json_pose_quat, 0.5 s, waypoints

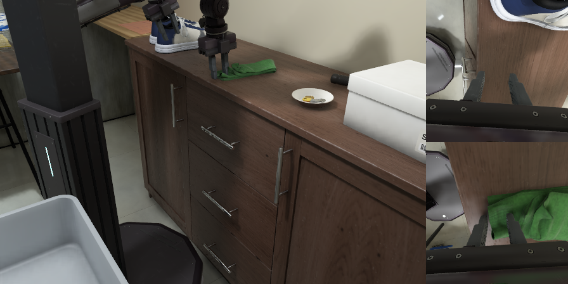R 378 -127 875, 9 -3 -100, 92 -39 9, 31. L 432 113 959, 32 -12 -94, 88 -34 34, 40. Base. Camera -581 -764 1256, 72 50 -48, 57 -82 0
{"right": {"position": [0.378, -0.127, 0.875], "rotation": [0.038, 0.832, 0.553, 0.026], "gripper": 0.031}, "left": {"position": [0.432, 0.113, 0.959], "rotation": [0.142, 0.812, 0.557, 0.099], "gripper": 0.040}, "base": [0.000, 0.000, 0.000]}

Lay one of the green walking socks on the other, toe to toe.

{"right": {"position": [0.389, -0.132, 0.881], "rotation": [0.034, 0.833, 0.552, 0.021], "gripper": 0.000}, "left": {"position": [0.433, 0.113, 0.958], "rotation": [0.142, 0.813, 0.557, 0.098]}}
